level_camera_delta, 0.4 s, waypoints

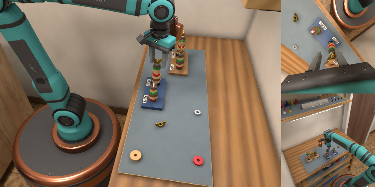R 69 552 728, 0 100 0, -79 0 62, 44. Camera 712, 0 71 71, 100 0 0

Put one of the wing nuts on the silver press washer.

R500501521500500500501
